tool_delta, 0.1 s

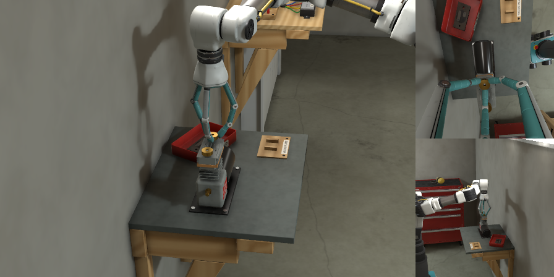R -19 853 1497, 0 100 0, 70 0 -72, 21, tips 0 -17 199, 14 8 199, -14 10 199. Base. Camera 1832, -2 50 87, 100 4 0

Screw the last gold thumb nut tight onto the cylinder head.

R500499500500500584485t500509497i487494495m510490496
